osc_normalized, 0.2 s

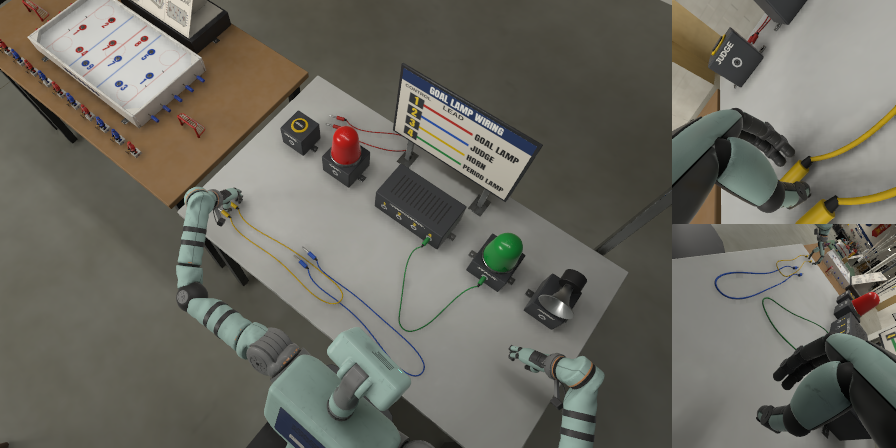R 519 -297 142, 4 1 -100, 0 100 1, 28, tips 13 19 104, 18 60 105, 4 60 106. L 397 707 18, 0 5 -100, -100 -3 -1, 28, tips 12 -19 104, 18 -60 105, 4 -59 105. Base. Camera 67 -72 1526, 30 28 -91, 64 -77 -3

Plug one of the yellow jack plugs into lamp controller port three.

[0.000, 0.000, 0.000, 0.000, 0.000, 0.000, 0.30, 0.000, 0.000, 0.000, 0.000, 0.000, 0.000, 0.000, 0.000, 0.000, 0.001, 0.001, -0.044, 0.000, 0.000, 0.000, 0.30, 0.000, 0.000, 0.000, 0.000, 0.000, 0.000, 0.000, 0.000, 0.000, 0.000, 0.000, 0.000]
